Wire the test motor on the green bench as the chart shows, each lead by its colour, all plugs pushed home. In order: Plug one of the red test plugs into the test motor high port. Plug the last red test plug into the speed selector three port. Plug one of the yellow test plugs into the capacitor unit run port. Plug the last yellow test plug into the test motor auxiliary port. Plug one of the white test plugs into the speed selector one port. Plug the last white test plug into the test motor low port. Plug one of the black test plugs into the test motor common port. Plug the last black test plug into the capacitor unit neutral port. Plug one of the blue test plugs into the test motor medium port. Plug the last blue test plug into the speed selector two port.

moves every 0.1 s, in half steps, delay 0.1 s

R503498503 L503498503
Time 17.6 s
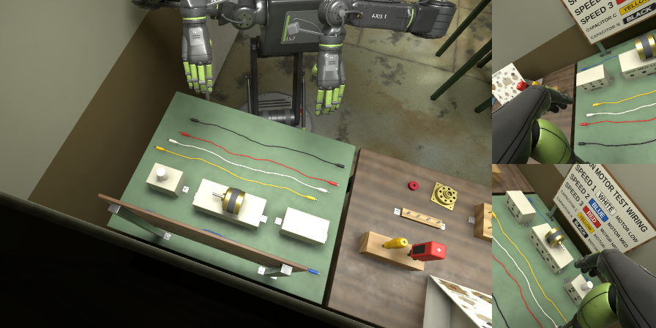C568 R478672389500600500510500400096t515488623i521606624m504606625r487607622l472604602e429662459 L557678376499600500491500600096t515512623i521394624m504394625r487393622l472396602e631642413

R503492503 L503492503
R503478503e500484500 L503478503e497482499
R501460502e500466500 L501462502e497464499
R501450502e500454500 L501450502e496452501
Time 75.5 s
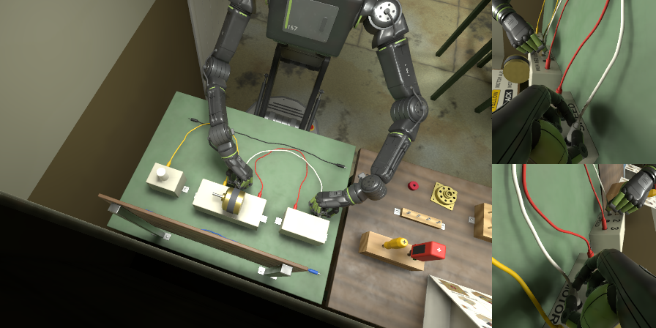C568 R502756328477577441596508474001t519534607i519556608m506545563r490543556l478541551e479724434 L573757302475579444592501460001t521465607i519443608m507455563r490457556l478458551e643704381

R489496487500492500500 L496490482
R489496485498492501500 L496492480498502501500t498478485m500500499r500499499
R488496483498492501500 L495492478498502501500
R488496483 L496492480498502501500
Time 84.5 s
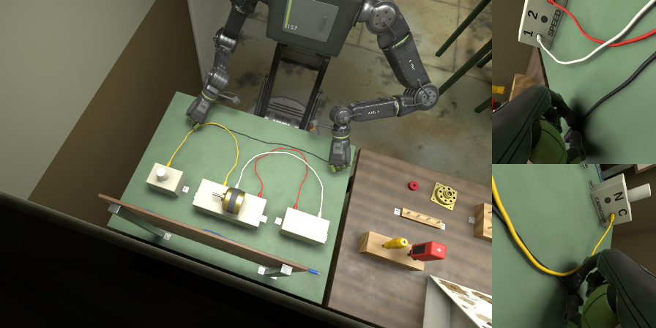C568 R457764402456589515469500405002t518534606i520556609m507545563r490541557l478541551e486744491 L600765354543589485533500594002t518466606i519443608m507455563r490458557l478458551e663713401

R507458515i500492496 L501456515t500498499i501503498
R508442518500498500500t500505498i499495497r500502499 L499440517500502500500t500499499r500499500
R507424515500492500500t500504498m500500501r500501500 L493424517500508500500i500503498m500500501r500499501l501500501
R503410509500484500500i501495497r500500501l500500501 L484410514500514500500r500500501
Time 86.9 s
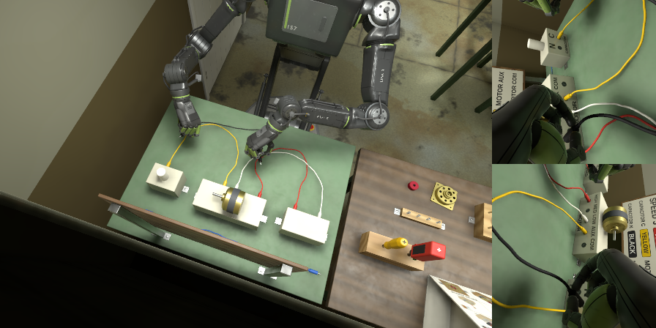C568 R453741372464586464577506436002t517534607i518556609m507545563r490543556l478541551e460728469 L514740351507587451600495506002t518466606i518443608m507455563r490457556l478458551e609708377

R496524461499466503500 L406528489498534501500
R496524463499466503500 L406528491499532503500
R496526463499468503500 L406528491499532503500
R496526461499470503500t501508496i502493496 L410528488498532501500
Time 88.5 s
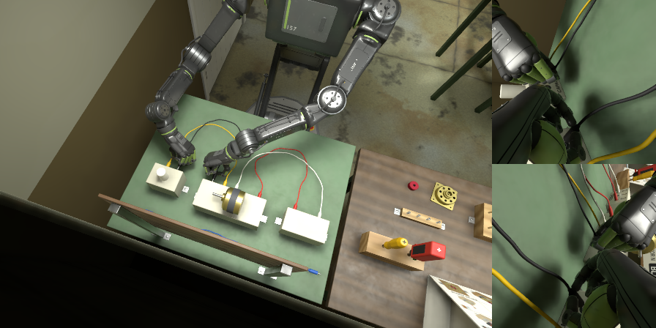C568 R449756351477584452595508470002t518534606i518556609m507545565r490542557l478541552e461721448 L478756340489586450595495469002t518466606i519443608m507455565r490457557l478459552e574696383

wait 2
R503496503 L505496503
hold
L507496502
R503496501
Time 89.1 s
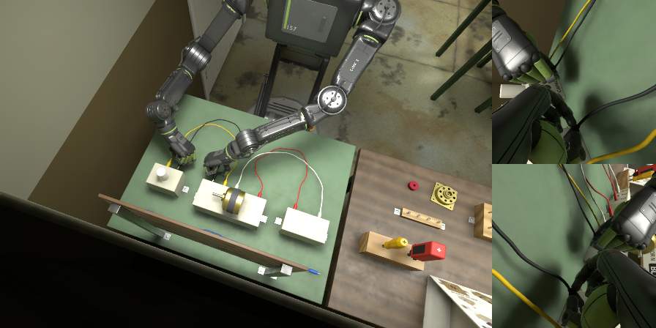C568 R449756351477585452595508470002t518534606i518556609m507545565r490542557l478541552e461721449 L479756340489586450595495469002t518466606i519443608m507455565r490457557l478459552e575696383

hold
hold
R501500496502496499500 L502500499499504498500
R499504490504492499500 L500504494499506498500
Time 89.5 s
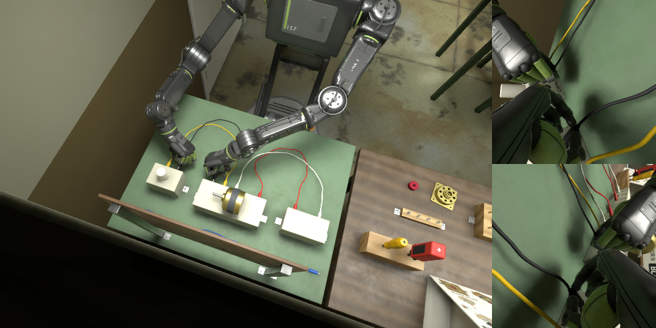C568 R449756351478585452595508471002t518534606i518557609m507545565r490542557l478541552e461720448 L479756340489586450595494468002t518466606i519443608m507455565r490457557l478459552e574696383

R499504485504494499500 L497506491
R502502487 L497504491
R503500491 L498500494
R502498493 L499498498
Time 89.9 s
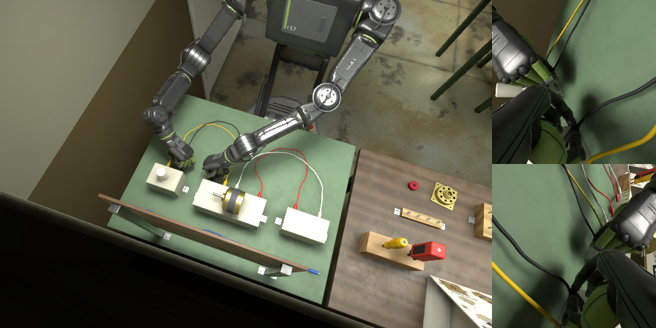C568 R449757348480586453596508474002t518534606i518557609m507545565r490542557l478541552e461718444 L477758338488586450594494467002t518466606i519443608m507455565r490457557l478459552e570696386

L502496499
Lt500496498i501504498
Rt499505497i501495497 L504496499t500495498i501505498m500500499l500499500
Rt499506497i501494497m500500499 Lt500494497i501506497r500500499l500499499
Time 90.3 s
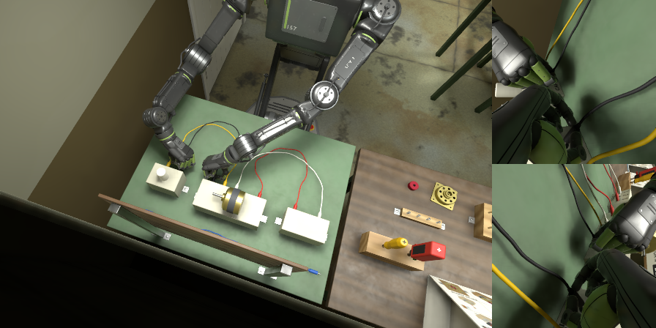C568 R449757347480586453596508473002t518534606i518556609m507545565r490542557l478541552e462717442 L477758337488586450594494467002t518466607i519443608m507455565r490457557l478459552e568696387

Rt499507497i501493497r500501499 Lt500493497
Rt500510495i502491495 Lt500490495i501509495
R502496499498498501500t501517491i503485490r499500500 L504494499498502501500t501483490i503515490m500500501l501500501
R501496497494496502500t502523485i505479484 L505494496494504502500t502478486i505520486m499500500
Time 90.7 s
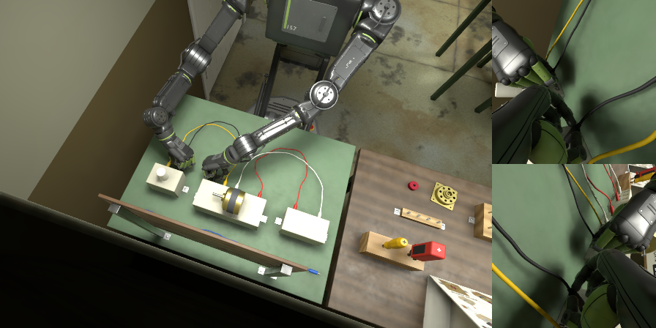C568 R449757347480585452596508474002t518534606i519556609m507545564r490543557l478541552e462717442 L477758337488586450594494466002t519466607i519444607m507455564r490457557l478458551e568696387

R501494497491494503500 L504494494491506503500t502477485l501500500
R503492495485494505500t502523485m500500499r500501499 L506492494487506504500t501476485m500500499l500500499
R500488494483496506500i505478484l500501499 L506490492484504508500t501476484
R499486492484496503500 L508490491485504507500i505520486r499499499
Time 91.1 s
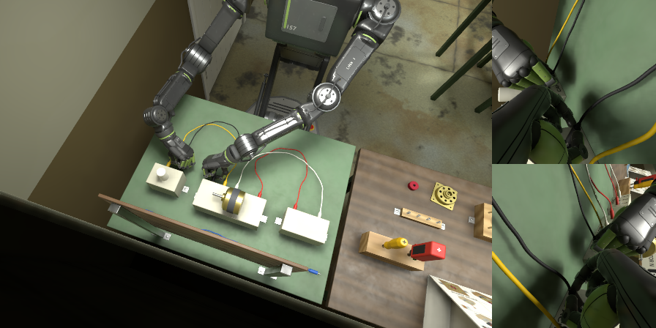C568 R449757347480580444597508477001t520534607i519556608m507545563r490543557l478542552e462720445 L476757337483581443593494463001t521466607i519444607m506455563r490458556l478458551e572698385

L508490491491502503500
hold
hold
hold
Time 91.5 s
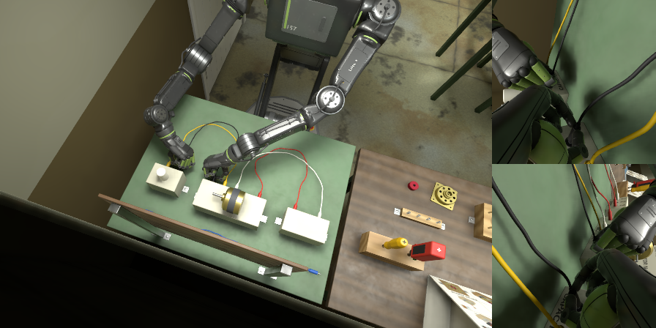C568 R449756346481579441597508478001t520534607i519556608m507545563r490543556l478542551e462720445 L477756336481578441592493462001t521466607i519444608m507455563r490457556l478458551e574698384

R498490494497498503500t500524483 L505494490498504501500
R495488491 L507494483498508501500
R494488487498498501500 L507492477498508501500
R494490483498496501500 L506496475498508501500t498477483i505521485
